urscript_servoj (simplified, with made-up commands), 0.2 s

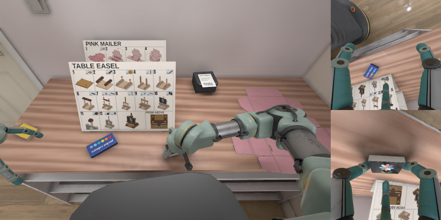R joints 60 33 -93 128 67 -106 57, 421 -91 809, 42 9 -90, 26 94 21, 66, tips 0 -46 146, 40 25 146, -27 15 144. L joints 80 80 -76 124 130 -117 -6, 355 400 972, -1 0 -100, 0 100 0, 142, tips 0 82 147, 71 -41 147, -71 -41 147. Torso joints 372. Base. Head -8 49. Camera 103 -9 1404, 65 -9 -75, -14 -99 0
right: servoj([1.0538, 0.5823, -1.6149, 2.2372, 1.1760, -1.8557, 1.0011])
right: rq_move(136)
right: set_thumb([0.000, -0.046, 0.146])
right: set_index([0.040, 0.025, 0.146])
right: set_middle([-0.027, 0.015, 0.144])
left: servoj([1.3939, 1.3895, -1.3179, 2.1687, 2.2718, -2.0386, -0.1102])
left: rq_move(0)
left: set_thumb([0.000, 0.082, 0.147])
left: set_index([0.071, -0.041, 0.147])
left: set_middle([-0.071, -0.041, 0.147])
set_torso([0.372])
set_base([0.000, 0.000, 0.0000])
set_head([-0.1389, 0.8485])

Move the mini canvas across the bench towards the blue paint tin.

right: servoj([1.0789, 0.4544, -1.6122, 2.1387, 1.2162, -1.8101, 0.8785])
right: rq_move(163)
right: set_thumb([0.000, -0.034, 0.145])
right: set_index([0.030, 0.010, 0.143])
right: set_middle([-0.026, 0.015, 0.144])
left: servoj([1.3944, 1.3903, -1.3179, 2.1702, 2.2721, -2.0383, -0.1093])
